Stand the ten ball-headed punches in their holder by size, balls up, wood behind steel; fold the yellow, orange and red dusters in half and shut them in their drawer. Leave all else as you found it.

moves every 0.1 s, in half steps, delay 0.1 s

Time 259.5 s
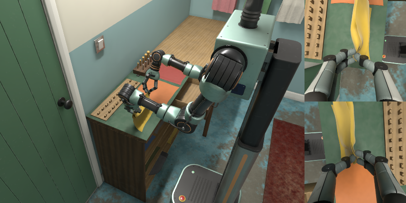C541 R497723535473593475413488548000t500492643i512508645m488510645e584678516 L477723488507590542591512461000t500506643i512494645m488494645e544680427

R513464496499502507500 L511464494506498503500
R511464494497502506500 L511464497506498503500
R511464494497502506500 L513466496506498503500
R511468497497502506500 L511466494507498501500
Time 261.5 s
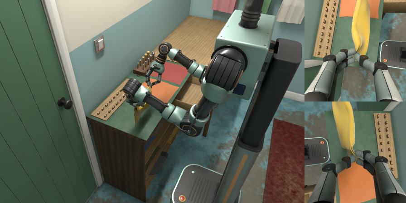C541 R500709533464589473416481551000t500494643i512507645m488508645e589680514 L481709487502586550592518465000t500506643i512494645m488494645e549681425

hold
hold
hold
hold
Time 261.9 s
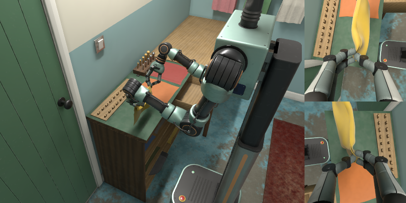C541 R500709533464589473416481551000t500494643i512507645m488508645e589680514 L481709487502586550592518465000t500506643i512494645m488494645e549681425

hold
hold
hold
hold
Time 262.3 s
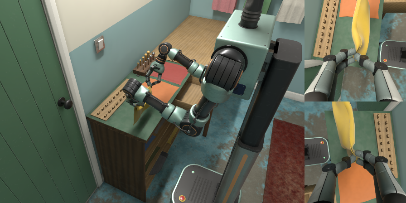C541 R500709533464589473416481551000t500494643i512507645m488508645e589680514 L481709487502586550592518465000t500506643i512494645m488494645e549681425

hold
hold
hold
hold
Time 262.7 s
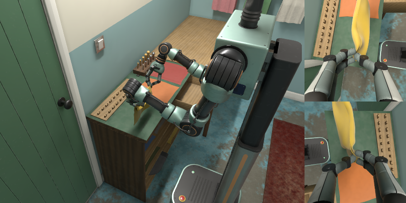C541 R500709533464589473416481551000t500494643i512507645m488508645e589680514 L481709487502586550592518465000t500506643i512494645m488494645e549681425

hold
B499499500
B497493500
B494485500
B491476500
